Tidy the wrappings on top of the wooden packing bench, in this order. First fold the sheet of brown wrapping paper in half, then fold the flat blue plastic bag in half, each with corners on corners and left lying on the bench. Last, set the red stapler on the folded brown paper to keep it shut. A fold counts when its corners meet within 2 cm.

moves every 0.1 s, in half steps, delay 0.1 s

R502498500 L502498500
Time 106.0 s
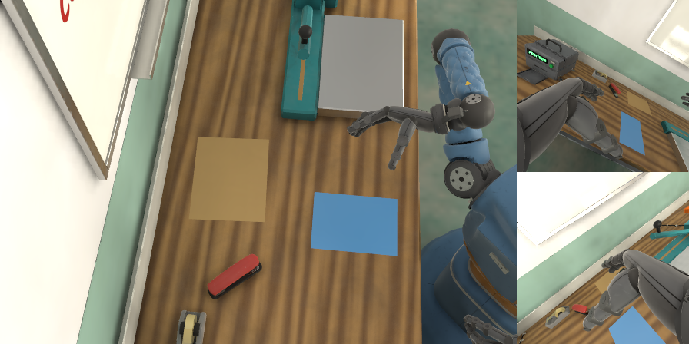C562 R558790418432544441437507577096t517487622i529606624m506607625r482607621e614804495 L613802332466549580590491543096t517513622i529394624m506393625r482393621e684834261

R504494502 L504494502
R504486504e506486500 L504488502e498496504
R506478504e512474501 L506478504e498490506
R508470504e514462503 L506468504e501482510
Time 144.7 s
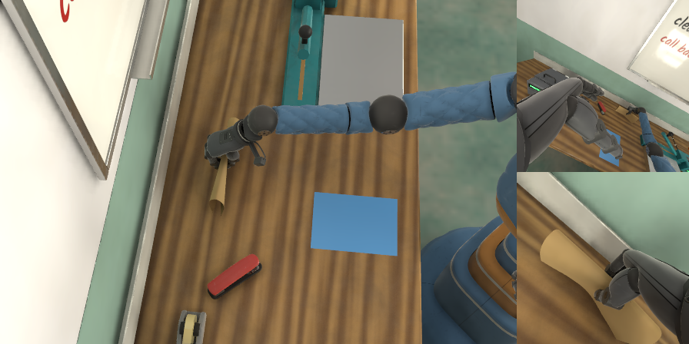C562 R472858443499600500400499503004t517533623i524552624m506555624r487548621e574813453 L613734332466549580590491543096t517513622i529394624m506393625r482393621e691773280

hold
hold
R504498500t500498501i500502501m500502501r500502500
R504502500t500488502i501515503m500514503r499513502
R504504500t500475501i503531502m500526502r497531502
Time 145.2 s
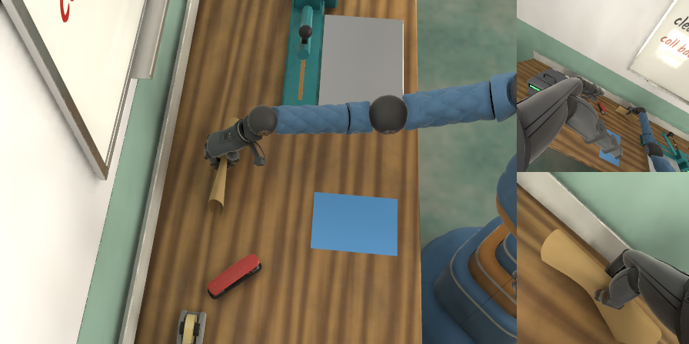C562 R472858443499600500400499503007t517532624i524554625m506556625r487549621e574813453 L613734332466549580590491543096t517513622i529394624m506393625r482393621e691773280

R506504500t500471499i503532499m500534499r496539500
R506504500r497528498
R504504500t500489499i501513498r499513498
R504506502i501507499r499507499
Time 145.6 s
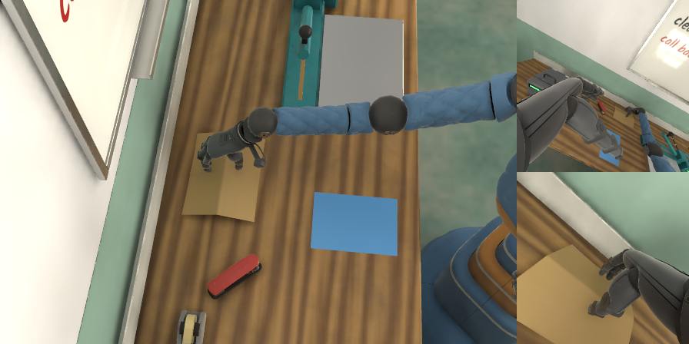C562 R472860443499600500400499503070t517503624i527587625m506591625r484588622e574813452 L613734332466549580590491543096t517513622i529394624m506393625r482393621e691773280

R506504500
R506504500
R504504500
R504504500
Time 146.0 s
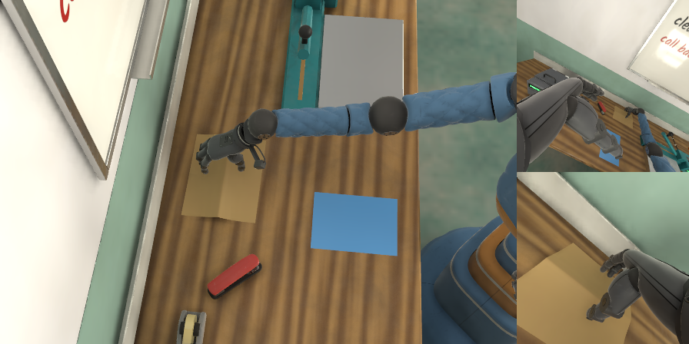C562 R472862443499600500400499503076t517500624i528593625m506593624r483593621e574813452 L613734332466549580590491543096t517513622i529394624m506393625r482393621e691773280

R506502500
R506500502
R504500502
R504500500
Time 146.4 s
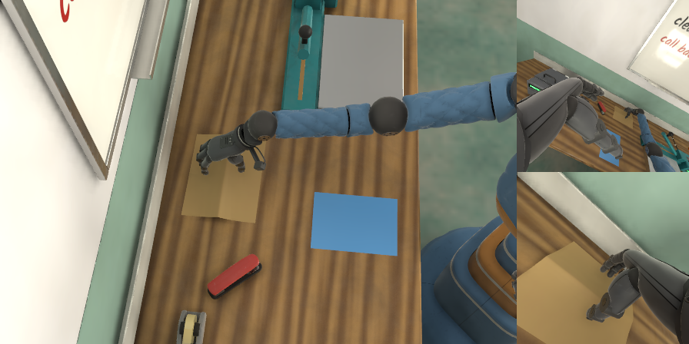C562 R472864443499600500400499503076t517500624i528593625m506593624r483593621e574813452 L613734332466549580590491543096t517513622i529394624m506393625r482393621e691773280

hold
hold
hold
R506512508500506500500
